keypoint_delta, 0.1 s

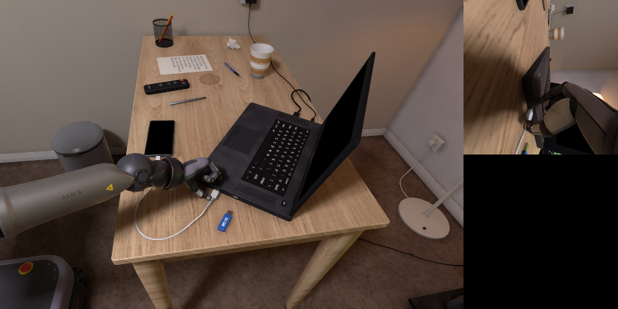R -10 498 388, 61 78 -11, 43 -20 88, 26, tips 13 13 104, 11 66 105, 5 37 62, -8 33 56. Camera 522, 5 71 71, 100 -7 0

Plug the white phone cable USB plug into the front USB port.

R501512502504498514492505489t500501500i502495500m500500500r500500500
